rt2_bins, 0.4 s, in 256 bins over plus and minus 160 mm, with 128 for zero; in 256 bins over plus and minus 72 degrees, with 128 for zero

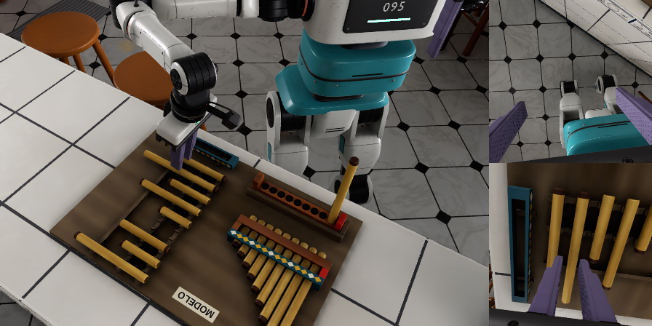R 314 -483 980, -13 -15 -98, 75 -66 0, 23. L 289 98 1200, 0 0 -100, 0 -100 0, 128. Base. Camera 894 -470 1668, -62 14 -77, 17 98 4

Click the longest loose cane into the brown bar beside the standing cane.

0 121 117 124 120 136 128 209 128 128 128 128 128 128 0 128 128 128
